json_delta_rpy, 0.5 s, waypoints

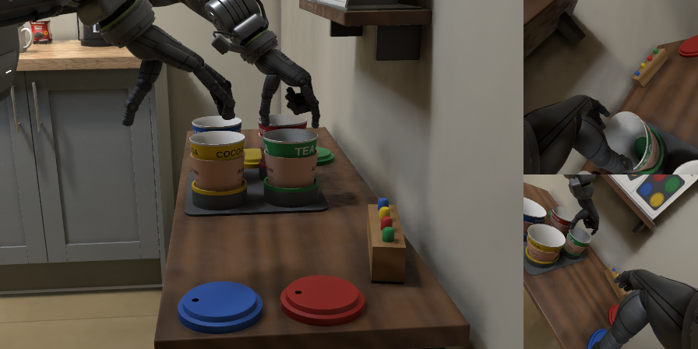R 429 -300 202, 0 0 -100, 97 26 0, 81, tips 13 -21 98, 18 99 98, 3 99 100, -10 99 97, -24 97 79. L 597 -60 138, 1 -1 -100, -92 39 -1, 50, tips 12 1 104, 13 -82 103, 4 -40 74, -9 -34 63, -18 -32 53. Base. Camera 472 -1075 370, 7 95 -30, 100 -8 -1

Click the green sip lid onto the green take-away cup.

{"right": {"position": {"x": 0.1, "y": -0.2, "z": -0.1}, "thumb": {"thumb_x": 0.0, "thumb_y": -0.2, "thumb_z": -0.1}, "index": {"index_x": 0.1, "index_y": 0.4, "index_z": -0.4}, "middle": {"middle_x": 0.1, "middle_y": -0.2, "middle_z": 0.5}, "ring": {"ring_x": -0.4, "ring_y": -0.9, "ring_z": 0.6}, "little": {"little_x": 0.0, "little_y": 0.4, "little_z": 0.1}}, "left": {"position": {"x": 0.0, "y": 0.0, "z": -0.1}, "grip": 1.00, "thumb": {"thumb_x": 0.6, "thumb_y": 29.5, "thumb_z": -15.5}, "index": {"index_x": 4.5, "index_y": -27.8, "index_z": -13.8}, "middle": {"middle_x": -1.2, "middle_y": -70.3, "middle_z": 17.2}, "ring": {"ring_x": -1.8, "ring_y": -76.3, "ring_z": 25.5}, "little": {"little_x": -8.3, "little_y": -69.7, "little_z": 20.9}}, "base": {"forward": 0.0, "left": 0.1, "turn_left": 0.0}}
